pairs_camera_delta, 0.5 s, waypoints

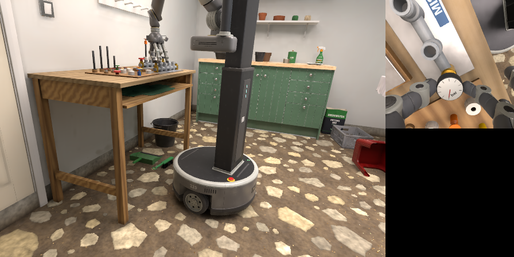R -254 -474 1578, -2 96 29, 62 24 -74, 38, tips 0 -32 176, 30 94 176, 0 30 178, -30 95 176. Base. Camera 999, 5 -95 -32

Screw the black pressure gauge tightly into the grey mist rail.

position x=+0 y=+0 z=+0 rotation rx=+2.1 ry=-43.0 rz=-14.5 grip=+10 thumb thumb_x=+0 thumb_y=-5 thumb_z=+0 index index_x=+0 index_y=+0 index_z=+0 middle middle_x=+0 middle_y=+4 middle_z=+0 ring ring_x=+0 ring_y=+0 ring_z=+0 | base forward=+0 left=+0 turn_left=+0.0
